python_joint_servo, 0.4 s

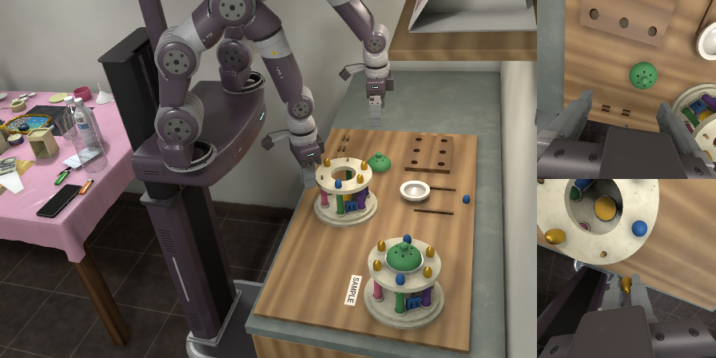R joints -20 13 30 121 -1 16 -14, 320 -94 149, 0 -1 -100, 57 -82 0, 16. L joints 4 19 35 90 0 36 0, 446 218 171, 0 0 -100, 7 -100 0, 94. Torso joints 814. Base. Camera 673 -1109 944, -34 74 -58, 94 31 -14
right.servo_j([-0.353, 0.227, 0.530, 2.105, -0.020, 0.285, -0.240])
right.gripper.move(0.016)
left.servo_j([0.074, 0.331, 0.606, 1.578, -0.005, 0.626, -0.005])
left.gripper.move(0.094)
torso.move(0.814)
base.move(0.000, 0.000, 0.000)

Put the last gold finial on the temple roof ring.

right.servo_j([-0.469, 0.296, 0.475, 1.987, -0.016, 0.392, -0.245])
right.gripper.move(0.010)
left.servo_j([0.074, 0.329, 0.607, 1.580, -0.004, 0.624, -0.006])
